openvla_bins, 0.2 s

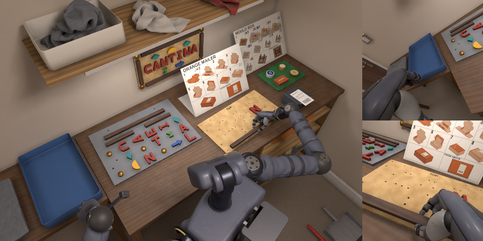R 420 42 1540, -30 79 53, -59 -59 55, 11, tips 14 28 125, 15 64 126, 7 45 63, -10 42 56, -22 42 51. L -297 352 1014, 3 65 76, 74 50 -45, 96, tips 15 12 123, 21 -106 124, 4 -106 125, -13 -107 122, -28 -104 102. Base. Camera 1246, -3 -64 -76

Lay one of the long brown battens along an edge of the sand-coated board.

128 122 121 132 142 114 43 128 126 127 128 131 127 128 128 130 128 127 130 128 127 129 128 128 128 128 128 128 255 128 128 128 128 128 128 128 128 128 128 128 128 128 128 128 128 128 128
